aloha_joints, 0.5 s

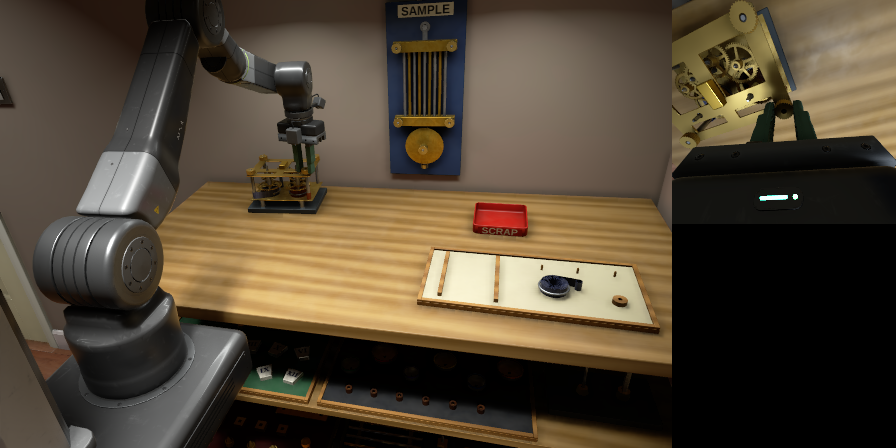R joints -2 59 51 0 69 -166, 728 -41 126, 0 0 -100, -21 -98 0, 22. Torso joints 533. Base. Camera -379 -474 592, 84 28 -47, 27 -96 -8
[-0.037, 1.038, 0.897, -0.001, 1.204, -2.897, 0.20, 0.533, 0.000, 0.000, 0.000]

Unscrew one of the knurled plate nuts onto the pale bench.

[-0.037, 1.038, 0.895, 0.000, 1.207, -2.901, 0.30, 0.533, 0.000, 0.000, 0.000]
